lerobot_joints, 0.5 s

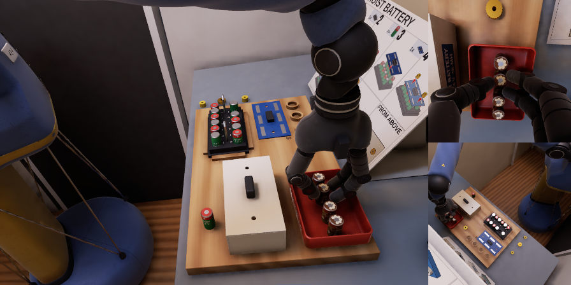R joints -15 116 -3 94 -68 22 131, 586 -800 78, 0 -1 -100, 87 -49 0, 15, tips 0 -20 177, 15 20 179, -15 16 177. Torso joints 539. Base. Camera 287 -1038 515, 30 71 -64, 86 -50 -15
{"j1.pos": -15.3, "j2.pos": 115.6, "j3.pos": -3.1, "j4.pos": 94.5, "j5.pos": -68.0, "j6.pos": 22.2, "j7.pos": 131.4, "grip.pos": 10, "thumb_x.pos": 0.0, "thumb_y.pos": -19.7, "thumb_z.pos": 176.6, "index_x.pos": 15.2, "index_y.pos": 19.7, "index_z.pos": 178.8, "middle_x.pos": -15.2, "middle_y.pos": 15.5, "middle_z.pos": 177.2, "t1.pos": 538.8, "forward.pos": 0.0, "left.pos": 0.0, "turn_left.pos": 0.0}

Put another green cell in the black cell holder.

{"j1.pos": -15.3, "j2.pos": 115.6, "j3.pos": -3.2, "j4.pos": 94.4, "j5.pos": -68.0, "j6.pos": 22.2, "j7.pos": 131.4, "grip.pos": 16, "thumb_x.pos": 0.0, "thumb_y.pos": -24.2, "thumb_z.pos": 176.6, "index_x.pos": 15.2, "index_y.pos": 23.7, "index_z.pos": 177.8, "middle_x.pos": -15.2, "middle_y.pos": 22.6, "middle_z.pos": 178.2, "t1.pos": 538.7, "forward.pos": 0.0, "left.pos": 0.0, "turn_left.pos": 0.0}
